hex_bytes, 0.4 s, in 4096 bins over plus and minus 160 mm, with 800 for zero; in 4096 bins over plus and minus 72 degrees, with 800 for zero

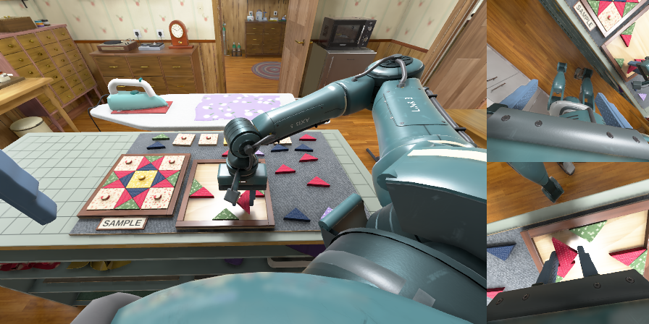R -1 411 287, 1 100 0, -100 1 -1, 36. L -224 135 52, 0 100 0, 82 0 58, 110. Base. Head -35 43. Camera 467, 0 68 73, 100 0 0

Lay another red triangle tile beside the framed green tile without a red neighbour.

7FF8158467FF7FF7F1B58800800800800800800000800800800800800
